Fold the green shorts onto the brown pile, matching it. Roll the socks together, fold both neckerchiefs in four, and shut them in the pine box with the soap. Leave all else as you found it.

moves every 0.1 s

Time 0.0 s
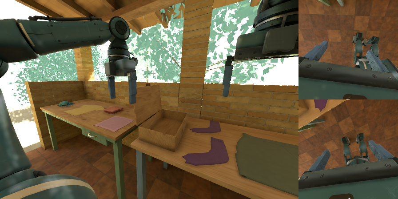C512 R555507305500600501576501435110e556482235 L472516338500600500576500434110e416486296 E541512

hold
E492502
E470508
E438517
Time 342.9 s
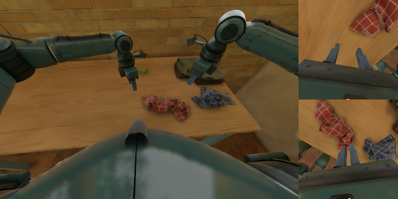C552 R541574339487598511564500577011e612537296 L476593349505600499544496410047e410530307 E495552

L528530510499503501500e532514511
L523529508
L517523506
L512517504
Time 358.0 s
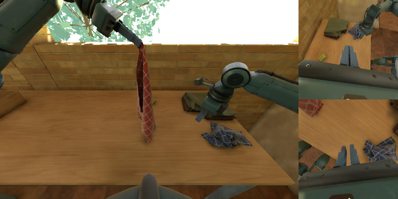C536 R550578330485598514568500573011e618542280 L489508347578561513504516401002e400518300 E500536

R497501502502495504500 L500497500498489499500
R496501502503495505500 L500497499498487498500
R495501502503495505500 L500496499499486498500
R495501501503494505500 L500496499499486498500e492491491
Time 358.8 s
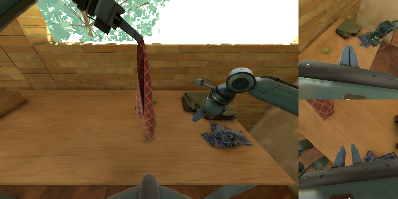C536 R546579332469593518555502584018e620544276 L489504346570559540543510410002e394512294 E500536

R494503501503494504500 L500498499499486498500
R493502502503495504500 L500498499499486498500
R492502502503495505500 L500497500498487498500
R493503502503494505504 L500498500498487499500
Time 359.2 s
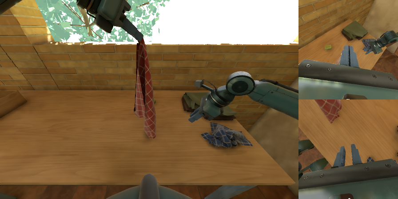C536 R543580333461590519547502588018e621546275 L489504346562558552561506421002e394508292 E500536

R494503502503494505500 L500499499498486499500
R493503502503494505505 L500498499499486498500
R492503502503494505500 L500498499499487498500
R492503502503494505500 L500499499498487499500
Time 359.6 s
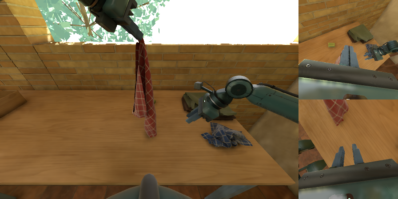C536 R539582334453586519539501592023e621547274 L489503346552558563575503434002e395503290 E500536

R492503501503494505500 L500499499498486498500e507485496
R492503502503495505503 L499500499498486498500
R492503502503495506500 L499500499499486499500
R491503502502494507500 L500500500499486499500
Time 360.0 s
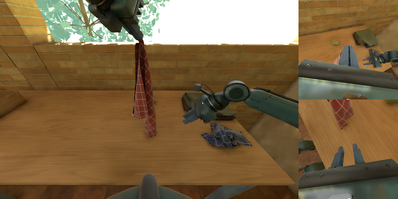C536 R536583334444581518531500595026e621549274 L489503346539558571588500452002e399498289 E500536

R491503502502494508500 L500499500500486500500
R490503501502495509503 L500500500501487500500
R489504501502495509500 L499500499501486500500
R489504502502495509500 L499500499501486500500
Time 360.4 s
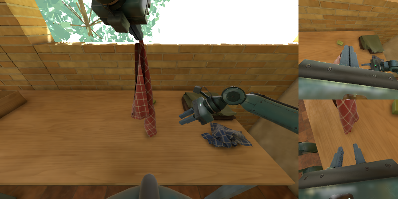C536 R531585335433573515523501597029e621552273 L489503345524558578596500471002e404493288 E500536

R488504502501495510500 L500500499501486500500e516486496
R488504502501495510503 L500500499500486500500
R488504502502494509500 L500499499500486500500
R487505502502494509500 L501499499501486500500
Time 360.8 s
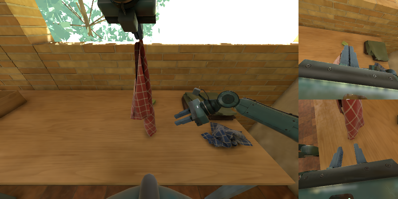C536 R526586336422562510514501599032e620557274 L489503345507557582600500491002e411487287 E500536

R487505502502495509500 L501501499501486500500
R487505502502495509500 L500500499501487500500
R488505502501496508500 L500500499500488500500
R489504501501496507503e494509504 L500500499500489500500
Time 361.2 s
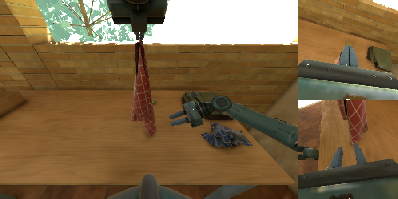C536 R521588337414551506507501600032e617562276 L489503345491556582599500510002e419483287 E500536

R492503501501497506500e496505503 L501501499500492500500
R495502500501498504500e497504502 L500500499501495500500
R497501500 L500500499501497500500
L500500499500499500500
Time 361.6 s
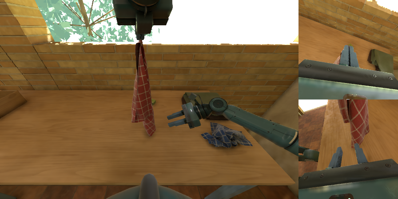C536 R519589337412547504504500600035e616564276 L489503344486555582599500517002e423482287 E500536

L500500500
hold
hold
hold
hold
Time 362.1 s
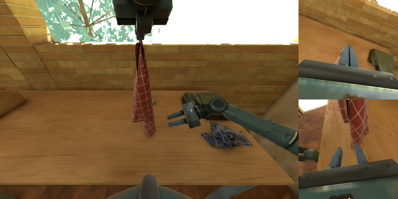C536 R519589337412547504504500600035e615564276 L489503344486556582599500517002e423482287 E500536

hold
hold
hold
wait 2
R500500498500502500500 L500500502
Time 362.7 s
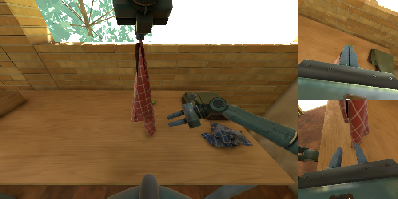C536 R519589337412547504504500600035e615564276 L489503344486556582599500517002e423482287 E500536

R499500495500504500500 L501500504
R499501492500508500500 L502500507501499500500
R498500490500510500503 L503500509
R497500489500513500500 L504500510501499500500
